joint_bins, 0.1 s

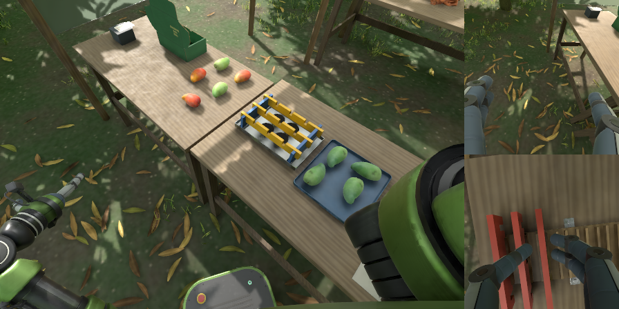R joints 93 45 51 10 -56 141, 27 -945 100, -25 -11 -96, -47 88 3, 24, tips 0 -21 145, 12 20 147, -12 20 147. L joints 41 -10 140 56 -91 69, 470 384 245, 77 28 -57, 34 -94 0, 126, tips 0 75 145, 12 -74 147, -12 -74 147. Torso joints 665. Base. Head -16 57. Camera 99 -22 808, 53 -15 -84, -27 -96 0

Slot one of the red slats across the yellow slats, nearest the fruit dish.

128 128 127 130 129 127 50 128 128 128 128 128 128 128 128 128 128 128 128 128 128 128 255 128 128 128 128 128 128 128 128 128 128 128 128 128 128 128
